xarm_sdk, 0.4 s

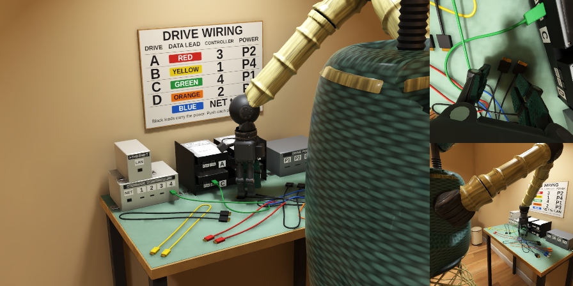R 658 -108 40, -4 -3 -100, 64 -77 -1, 54. Base. Camera -493 693 619, 82 -49 -30, -52 -85 -3
arm.set_servo_cartesian([658.1, -108.1, 39.5, -179.7, 2.9, 39.5])
arm.set_gripper_position(408)
base.move(0.0, 0.0, 0.0)

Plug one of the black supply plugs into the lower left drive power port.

arm.set_servo_cartesian([658.3, -109.4, 36.3, -179.7, 2.9, 40.0])
